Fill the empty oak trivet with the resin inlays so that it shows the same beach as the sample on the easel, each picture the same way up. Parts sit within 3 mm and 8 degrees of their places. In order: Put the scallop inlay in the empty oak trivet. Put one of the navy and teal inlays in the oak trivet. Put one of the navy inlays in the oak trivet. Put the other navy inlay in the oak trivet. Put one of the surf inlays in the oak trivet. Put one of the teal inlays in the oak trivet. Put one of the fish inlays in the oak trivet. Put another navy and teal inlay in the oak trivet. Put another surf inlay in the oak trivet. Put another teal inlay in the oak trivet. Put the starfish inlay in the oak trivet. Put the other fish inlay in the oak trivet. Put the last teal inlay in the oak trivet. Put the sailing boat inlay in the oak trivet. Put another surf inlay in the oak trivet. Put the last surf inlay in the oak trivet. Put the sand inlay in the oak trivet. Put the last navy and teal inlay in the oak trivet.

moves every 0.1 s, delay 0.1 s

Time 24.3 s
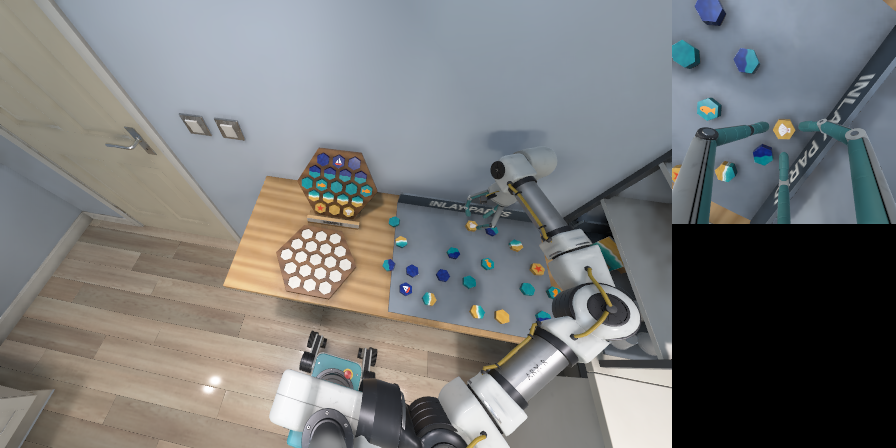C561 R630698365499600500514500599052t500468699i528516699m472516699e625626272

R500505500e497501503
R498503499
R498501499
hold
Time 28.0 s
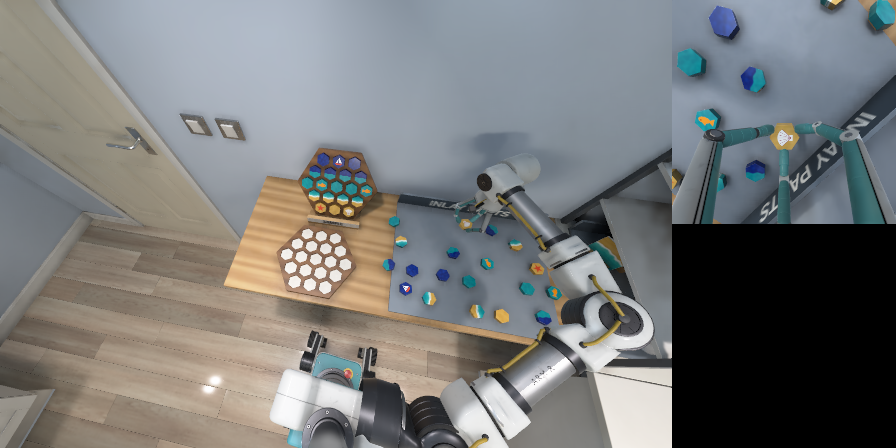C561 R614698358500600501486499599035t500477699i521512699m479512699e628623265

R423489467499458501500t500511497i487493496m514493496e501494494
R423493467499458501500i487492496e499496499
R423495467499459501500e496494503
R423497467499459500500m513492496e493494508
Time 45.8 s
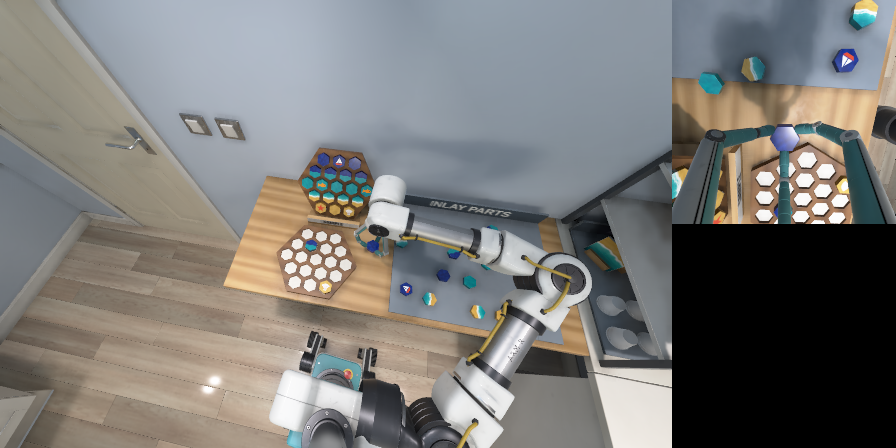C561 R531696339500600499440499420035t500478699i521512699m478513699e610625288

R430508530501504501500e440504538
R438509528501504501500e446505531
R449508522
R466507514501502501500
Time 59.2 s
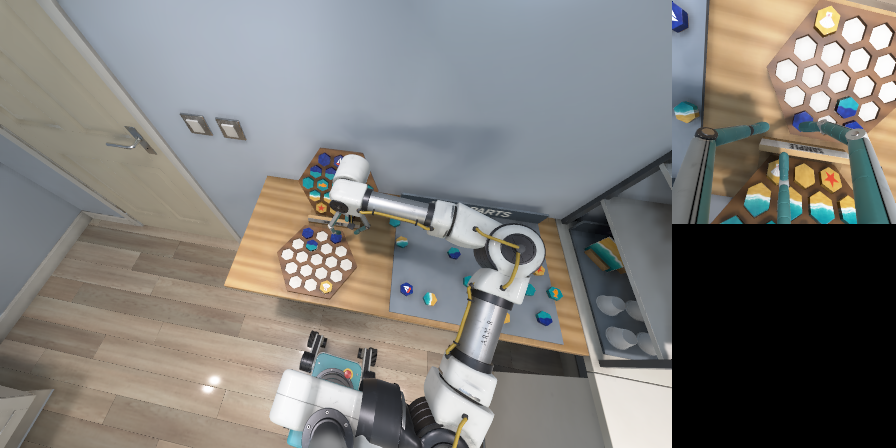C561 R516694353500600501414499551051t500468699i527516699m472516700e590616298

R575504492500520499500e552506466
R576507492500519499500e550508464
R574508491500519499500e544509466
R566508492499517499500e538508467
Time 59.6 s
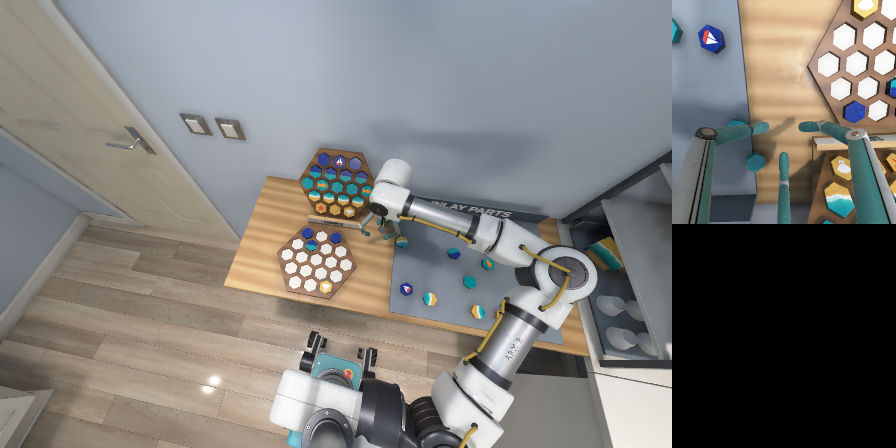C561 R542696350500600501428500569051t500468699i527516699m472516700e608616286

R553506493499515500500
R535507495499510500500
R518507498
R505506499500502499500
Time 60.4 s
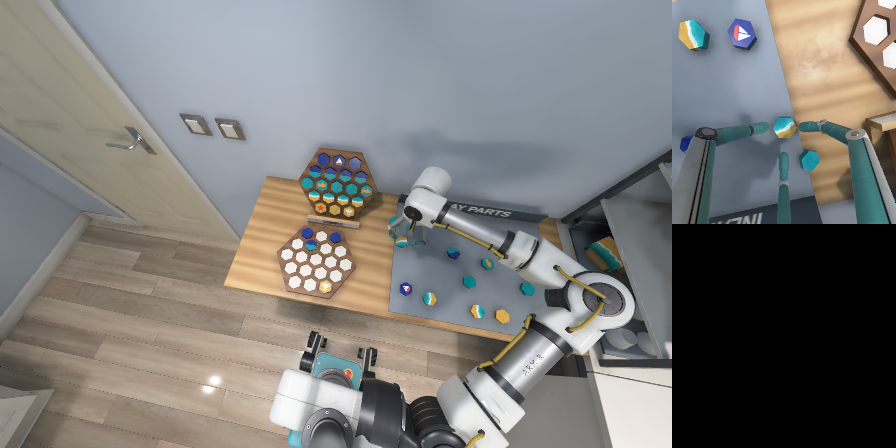C561 R563701348500600500443500582051t500468699i527516699m472516700e619620277

hold
hold
hold
R498510499
R498520499
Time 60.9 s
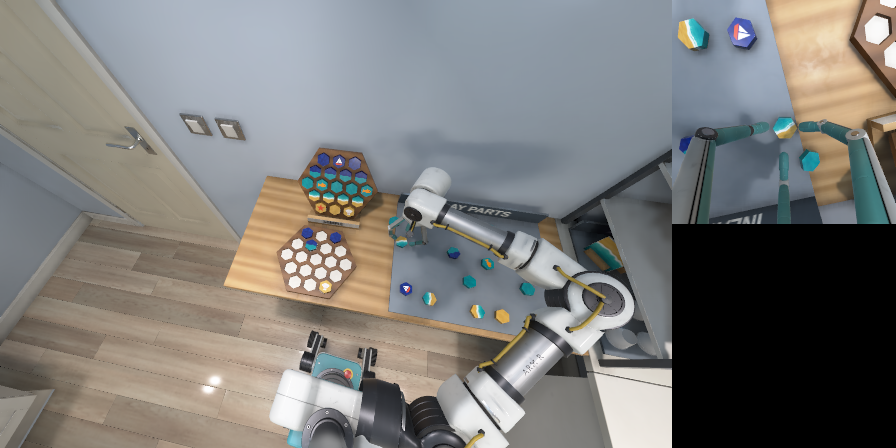C561 R563702348500600500443500582051t500468699i527516699m472516700e620621277

R498525499
R498521500t500502501i498499501m503498500
R498515499t500504501i497497501m505497500
R499510499t500504500i496497500
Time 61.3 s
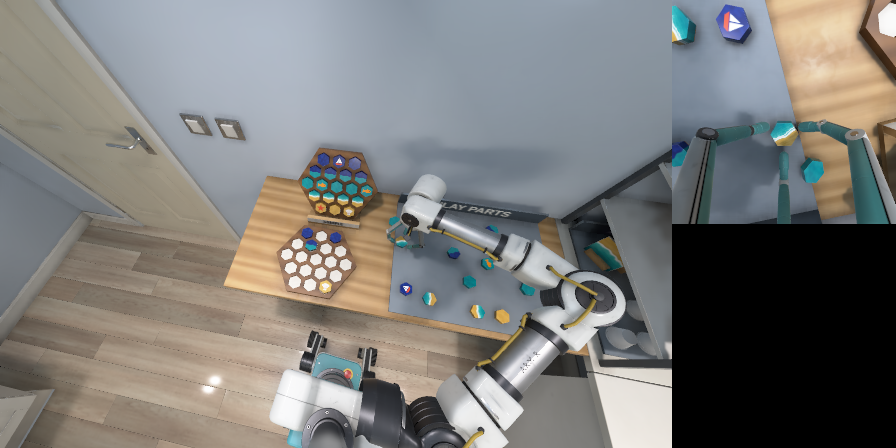C561 R563710348500600499443501582047t500470700i526515700m475514700e620625278

R499505499501500500500t500506500i495497500m505497500
Rt500506500i495497500m505497500
Rt500505500i495497500m505497500
Rt500502499i497498499m504498499
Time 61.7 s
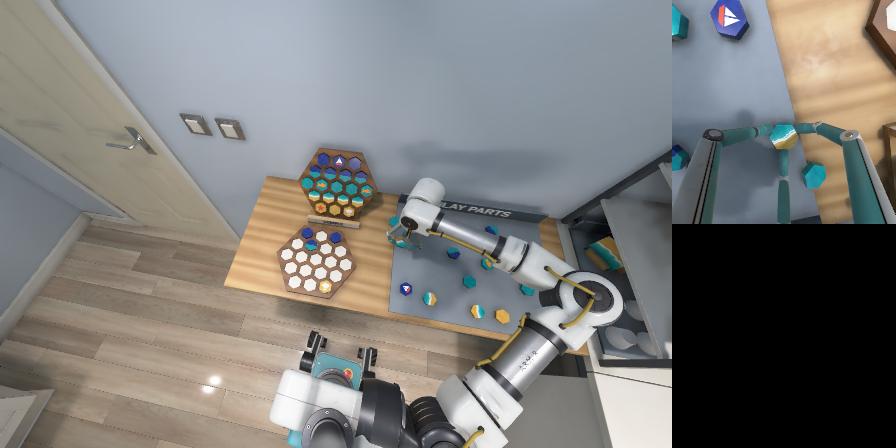C561 R563711348500600500443500582036t500475699i521512700m479512700e621625278

Rt500506498i491495497m509495497
Rt500511497i486492495m514492495
R499496499t500512497i485492495m515492495
R499491499
R497483499500498500500e498491498
R492476498500494500500
R482471496500485500500
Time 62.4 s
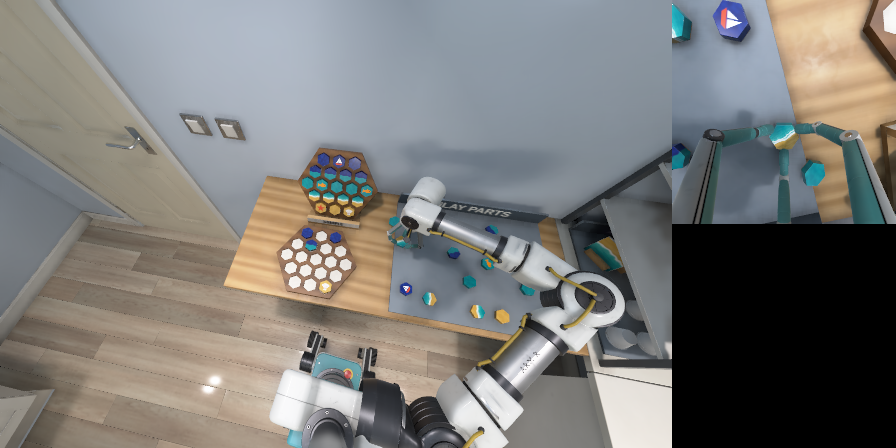C561 R562708348500600500442500581035t500476699i521512700m480512700e620623277

R468470492500472500500
R456473489500462499500
R448479487500456499500e480491517
R444485486500454500500e477493520
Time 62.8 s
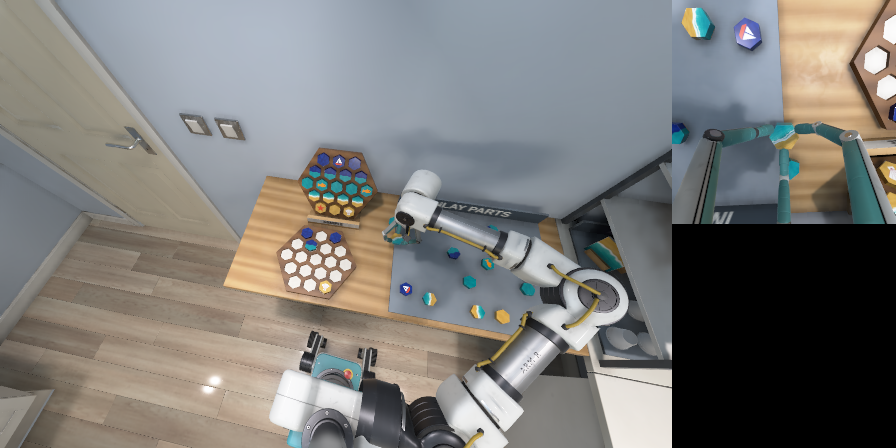C561 R554700346500600501423500564035t500476699i521512700m480512700e617620279

R442489486500454500500
R441492485499454500500
R441494485499454500500
R441496485499454500500e470501524
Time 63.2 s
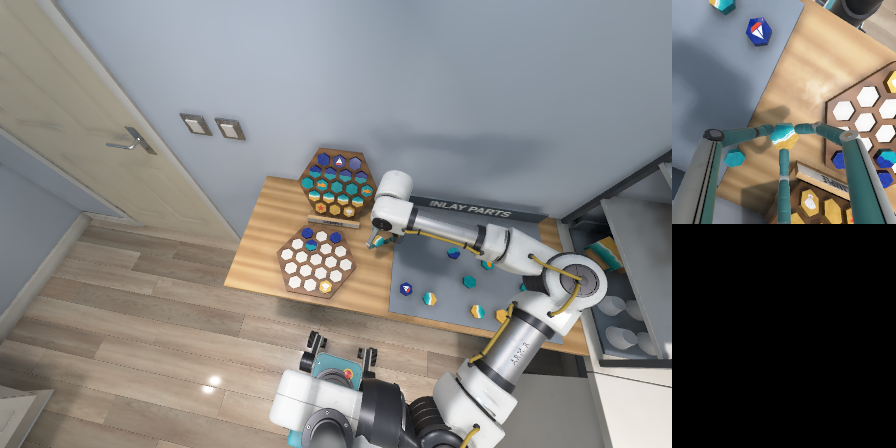C561 R533695341501600500400501509035t500476699i521512700m480512700e606618289

R441497485500455501500
R441499485500455501500
R441500486500454501500
R441501486500454500500e462508524
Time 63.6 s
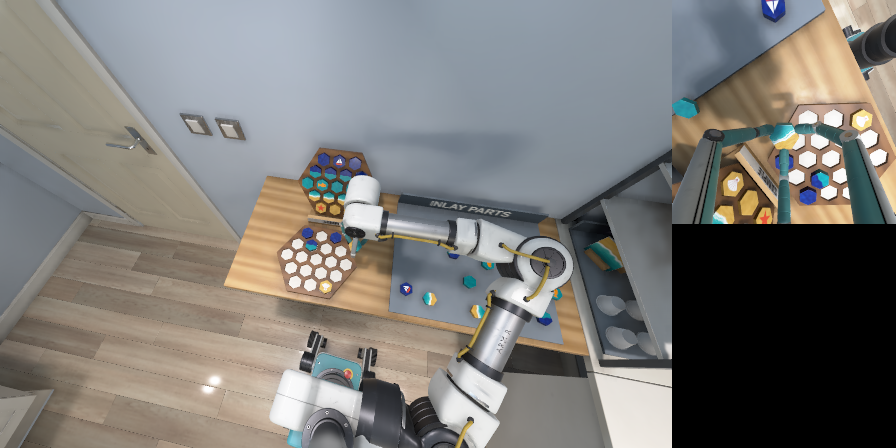C561 R516695337500600500407500463035t500476699i521512700m480512700e597618295

R440502485500454500500e458506523
R440502485500455500500
R441502485500455501500
R441504485500454501500
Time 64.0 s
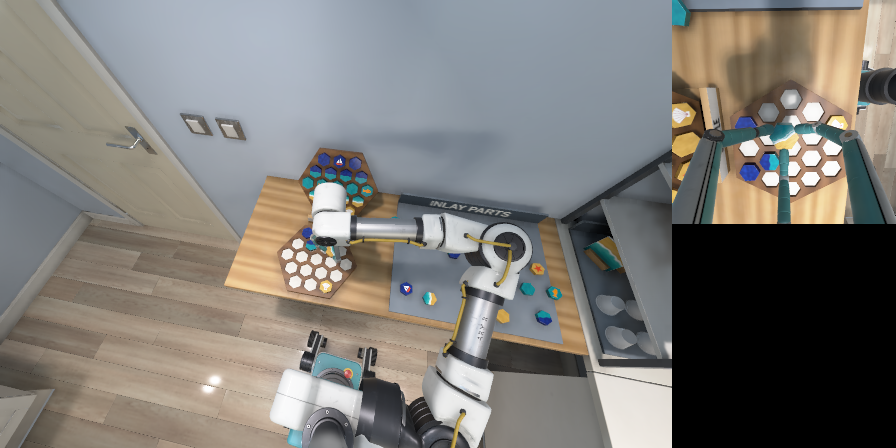C561 R497696332501600500440500420035t500476699i521512700m480512700e583621303

R442505486500454501500
R443505486500454500500e453511514
R446505487500454500500
R453505488500458500500
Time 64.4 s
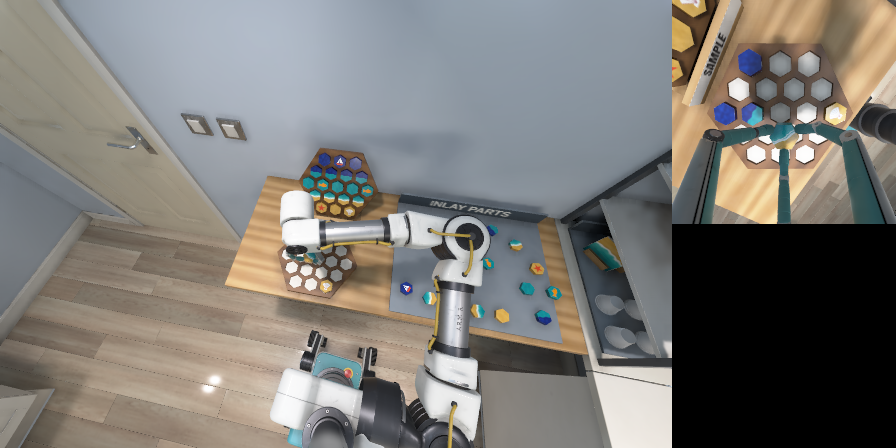C561 R476698327500600500496500400035t500476699i521512700m480512700e563626310

R463505490500466501500
R475504493501476501500
R487505496
R495505498
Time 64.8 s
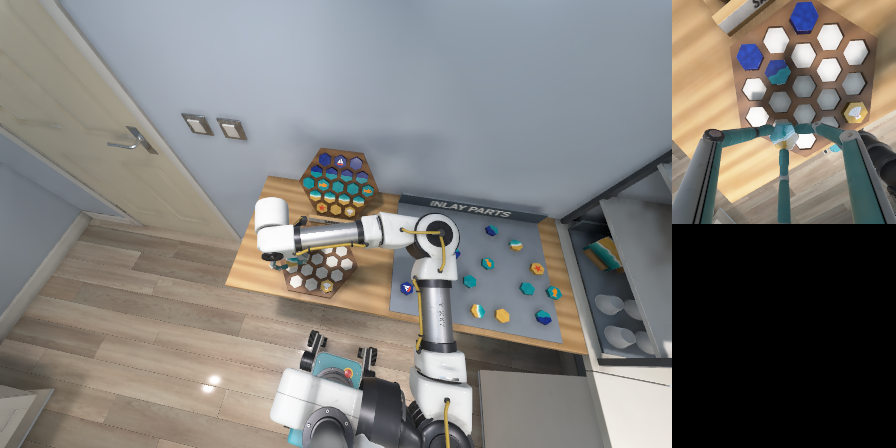C561 R464700324500600500534500406035t500476699i521512700m480512700e555630312

R498505499
R499503499
R499502499
R500501499
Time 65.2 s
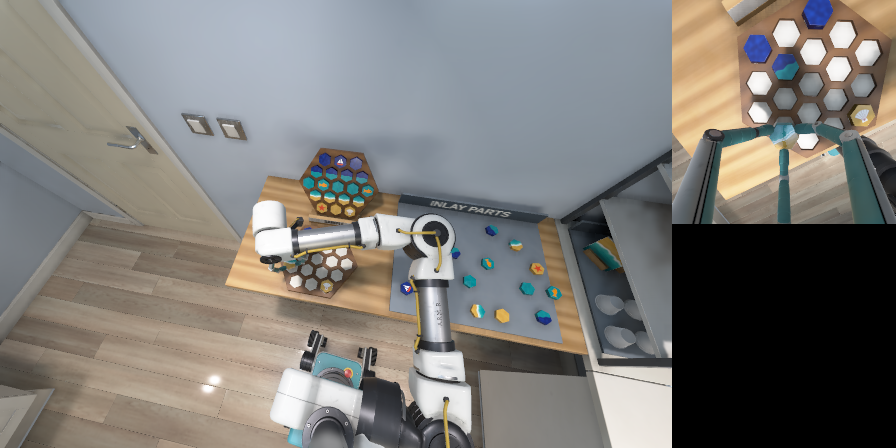C561 R464702324500600500536500407035t500476699i521512700m480512700e555631312

hold
hold
hold
hold
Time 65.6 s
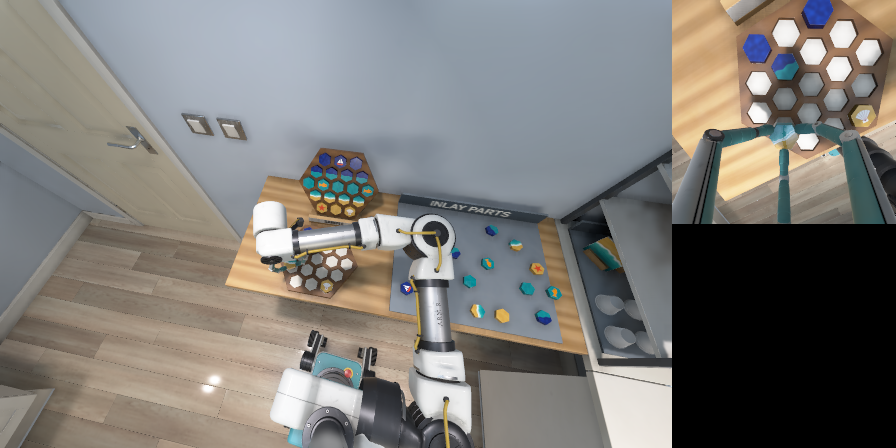C561 R464702324500600500536500407035t500476699i521512700m480512700e555631312

R499500499500500499500
R499506499t500510497m514491495
R499516499
R499522499499501500500e499511503
R499520499e501508502
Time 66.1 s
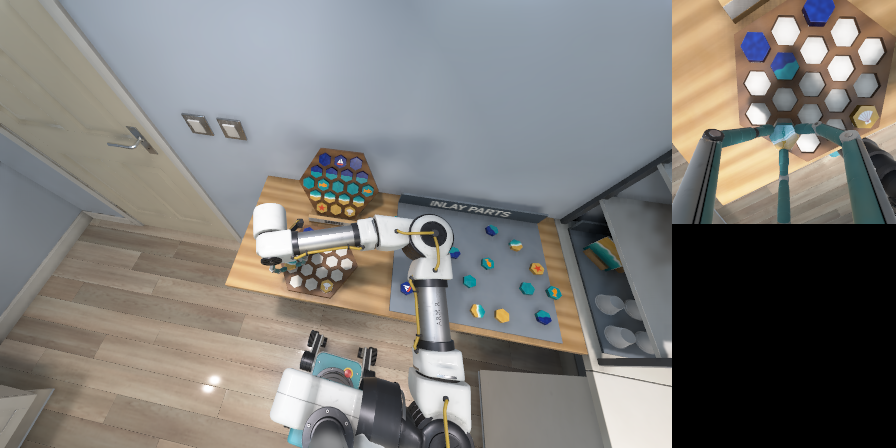C561 R464706324501600500536500407035t500476699i521512700m479512700e555632313

R499514500e499507502
R499507499
R499504499t500505499i493496498m507496498
R500502499t500501500i500500501m500500501
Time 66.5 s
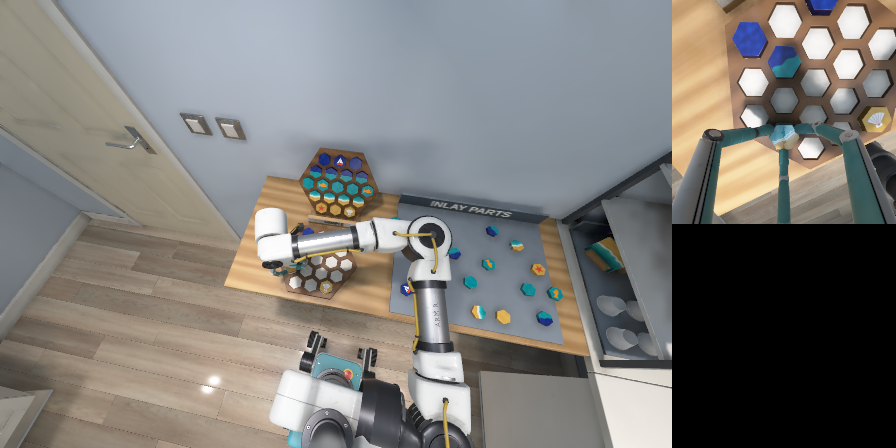C561 R463709323500600499535499406035t500476699i521512700m479512700e554633312

R500501500t500499500i501500500m499500500
Rt500498500i501501500m499500500
R499500499t500498500i502501499m499501499
Rt500497500m498501500
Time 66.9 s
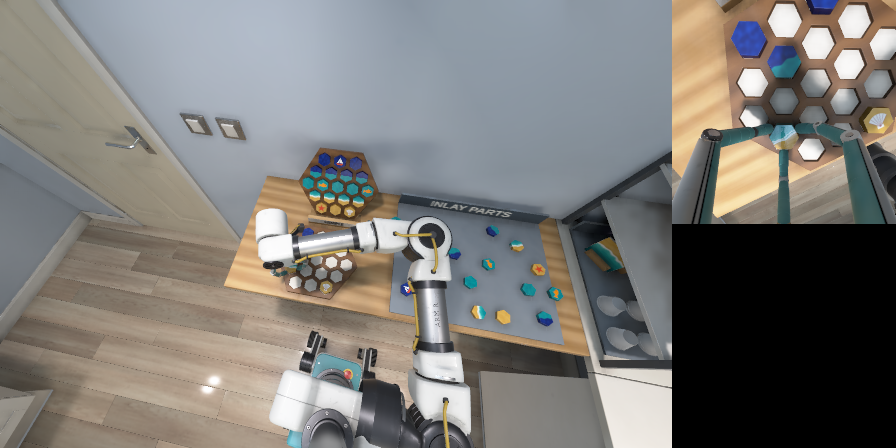C561 R464710323500600499535499406040t500474699i523514700m477513700e555633312

Ri502501500m498501500
Ri502501500m498501500
R499498499
R499494499
R501488499t500499500
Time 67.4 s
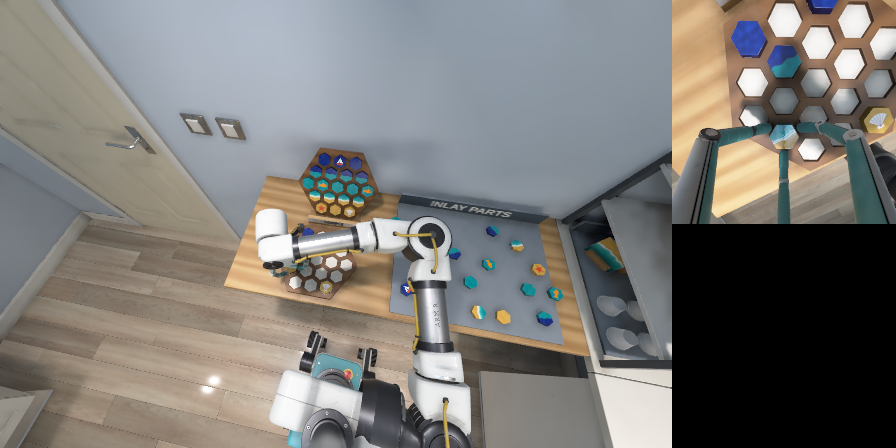C561 R463709323500600499535499406045t500471699i525515700m475514700e554633312

R509478499500501500500
R521471498500503500500t500497500i502501500m498502500
R540469496500507500500t500497500m497502500e539481491
R557472494500511499500i502501500
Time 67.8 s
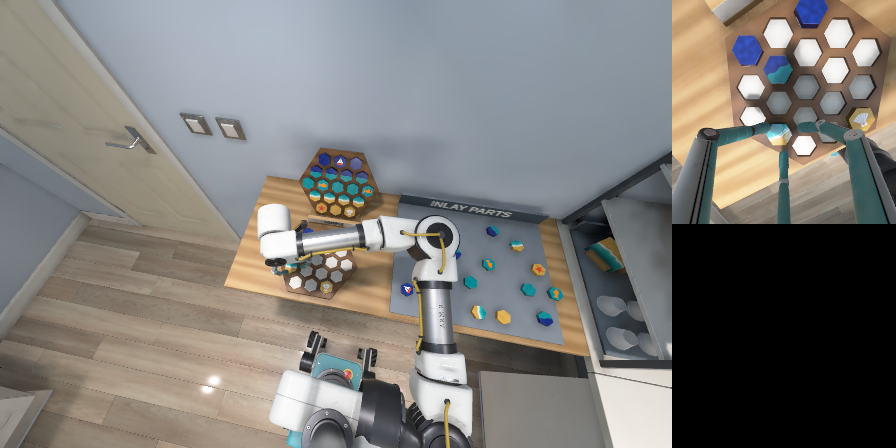C561 R470701322500600499532499405050t500468699i527516700m473516700e561629311

R570478493500514499500
R575485492500515499500
R577489492500516500500e573496473
R576492492499516499500e572497469
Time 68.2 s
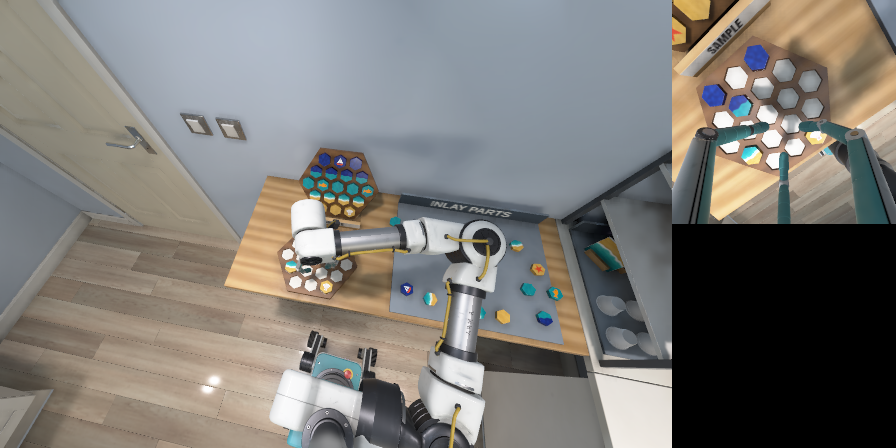C561 R494696321500600500516500401052t500468699i528516700m472516700e584626304

R576494492499516499500e570499464
R575496493499515499500e566504461
R575498493500515499500e564506456
R576499493500515499500
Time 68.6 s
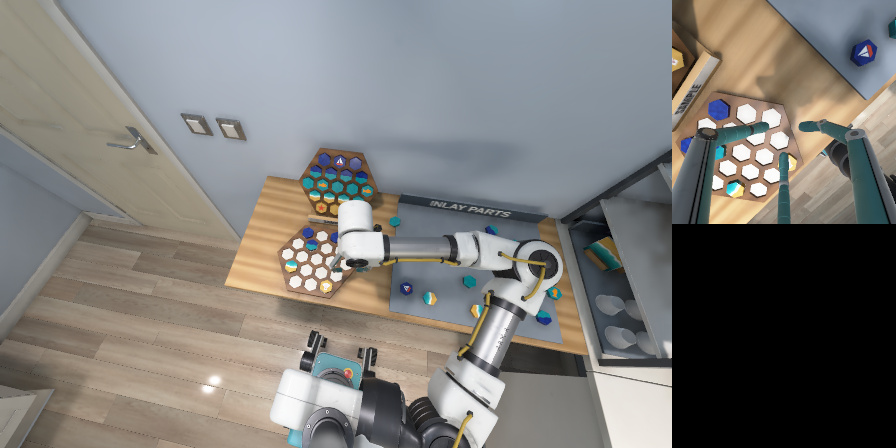C561 R516695320499600500499500400052t500468699i528516700m472516700e602626296

R576498492500516499500
R576499491499516499500
R575500492499516499500e549513443
R576501493499515499500e544512440
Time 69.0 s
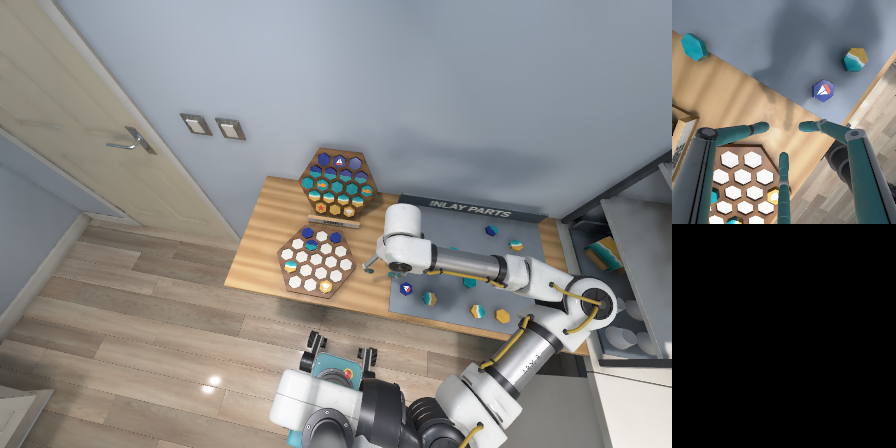C561 R542694317499600500481499402052t500468699i528516700m472516700e622629279

R575502493500515499500
R576502492500515499500
R576504492500516498500
R576504492500516499500
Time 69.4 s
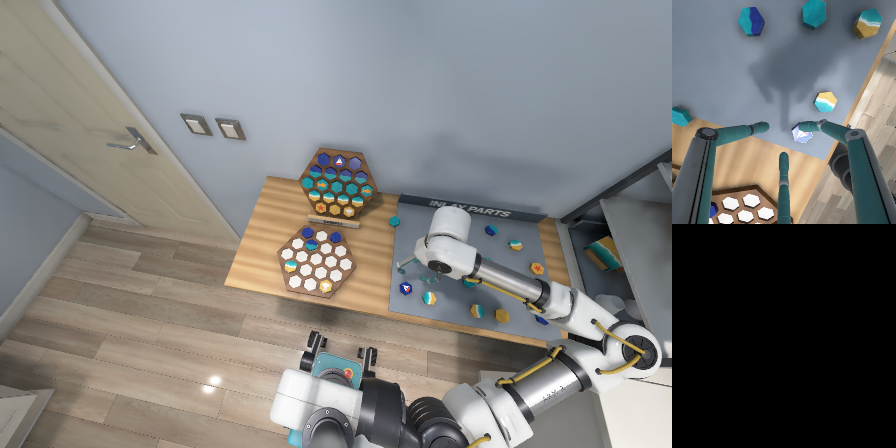C561 R568696316499600499464499407052t500468699i528516700m472516700e635634259

R575504492500516499500
R575504493500515499500e516515448
R574504493500515498500e512512452
R571505493500515499500
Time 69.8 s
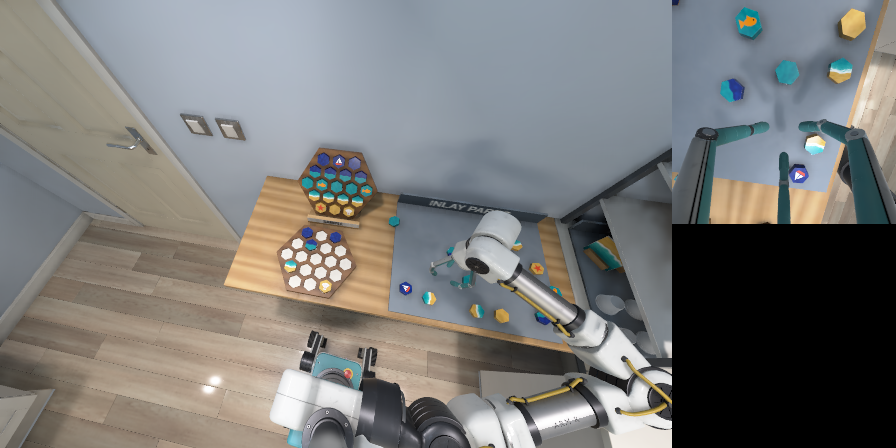C561 R597697313499600499445499416052t500468699i528516700m472516700e643641236

R560504494500513499500
R546504494500510499500
R526505497
R511505499500503499500
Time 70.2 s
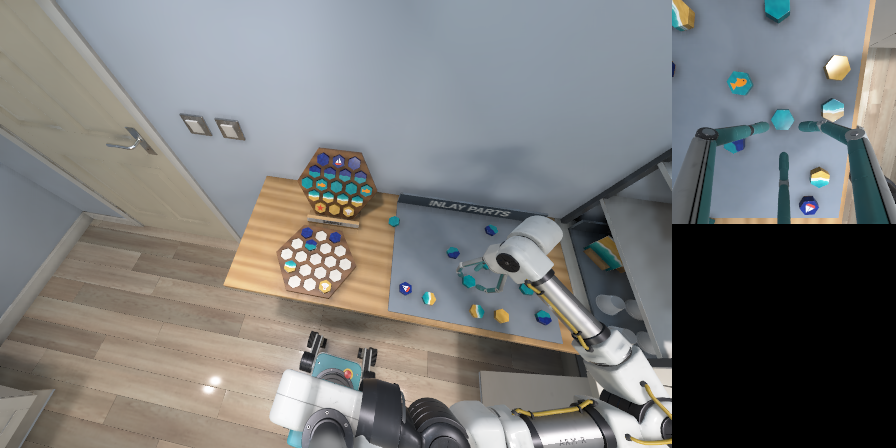C561 R614699312499600499436499424052t500468699i528516700m472516700e645644228

R501505499
R499504500
hold
hold
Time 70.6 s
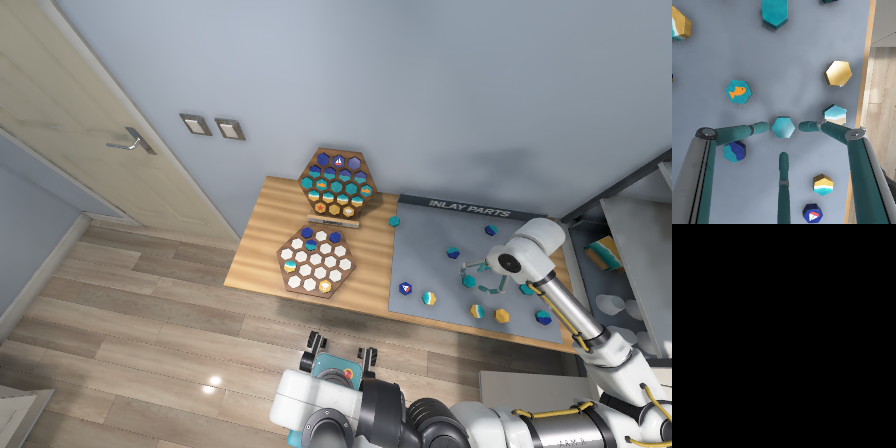C561 R615701312500600499434499425052t500468699i528516700m472516700e645645227

R498499499
hold
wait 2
R499509499
R499519499501501499500
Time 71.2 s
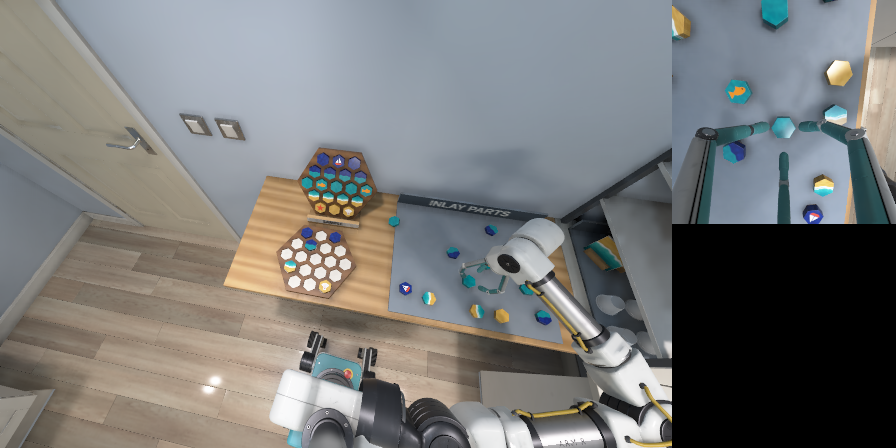C561 R615701312500600499434499425052t500468699i528516700m472516700e645645227

R499525499
R499521500t500502500i498498500m503498500
R498514500t500505500i496497500m505497500
R498509500i496497500m505497500
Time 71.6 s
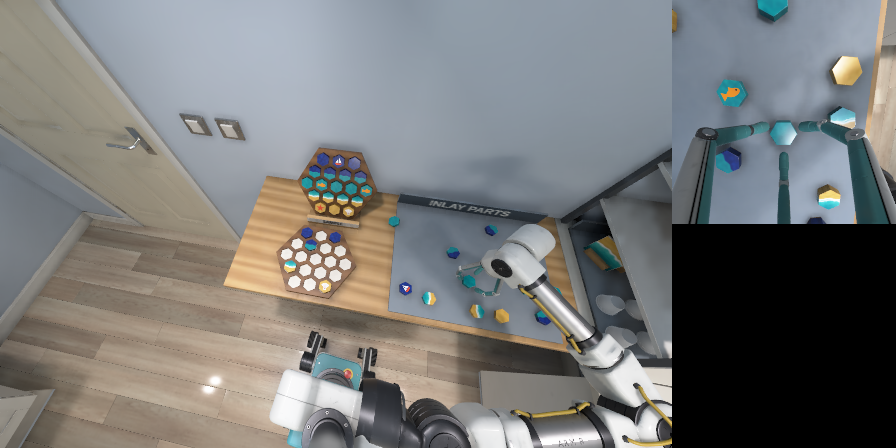C561 R616709312501600500434500425049t500469699i527515700m473515700e645647226

R498505499t500505500i495498500m505497500
Rt500505500i495498500m505497500
Rt500505500i496498500m505497500
Rt500502500i497498499m504498499
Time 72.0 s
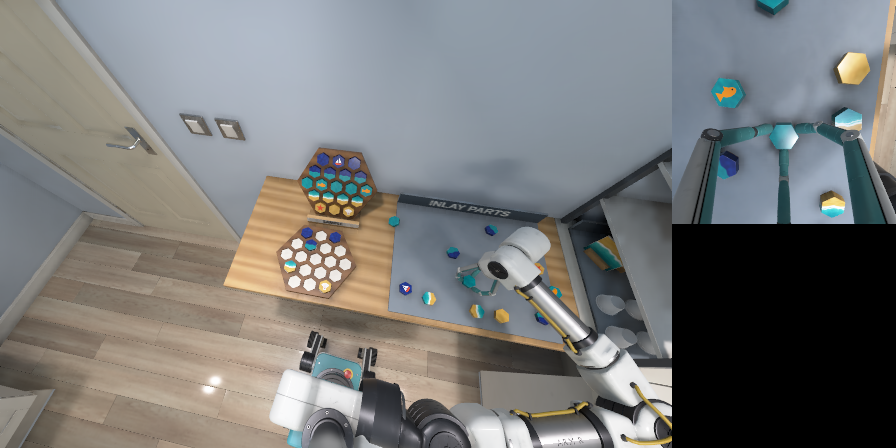C561 R616711312501600500434500425037t500475700i522513700m479512700e645648226

Rt500505498i492495497m509495497
Rt500510497i487492496m514492495
R499496500t500511497i486492496m515492495
R499491500m514492495
R494481500
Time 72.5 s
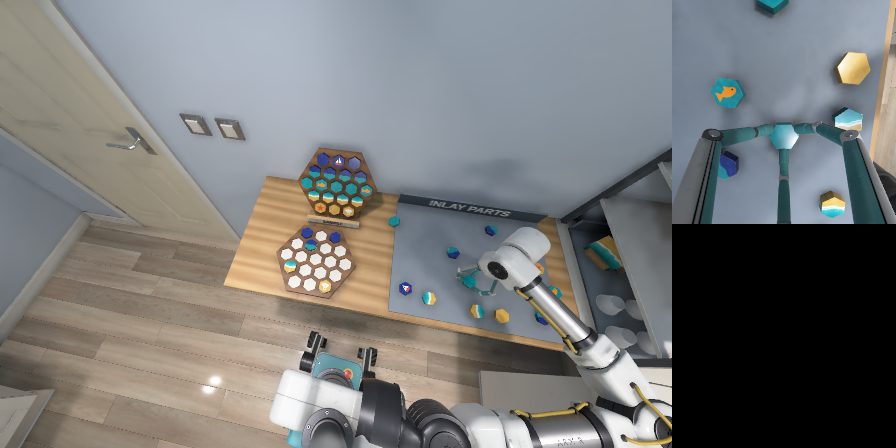C561 R616711312501600500434500425035t500476699i521512699m480512700e645648226

R484471501
R467465504e498486517
R447467508e495481530
R432473510500499500500
